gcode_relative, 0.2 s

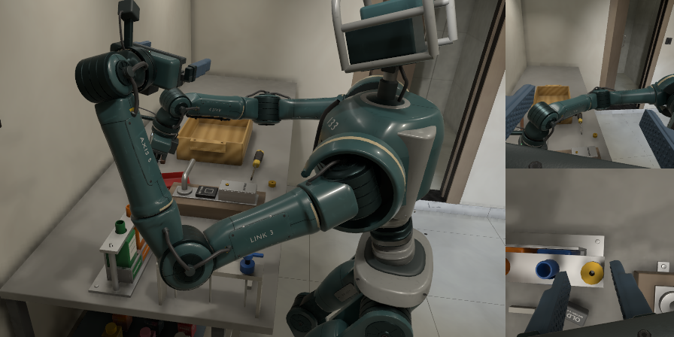R 585 58 188, 32 17 -93, 48 -88 0, 42. L 398 226 554, 5 -100 -7, -99 -4 -14, 110. Base. Camera 6 906 748, 28 -83 -47, -94 -35 6

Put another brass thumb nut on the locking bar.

M100 (base) -11.5 1.2 -2.1
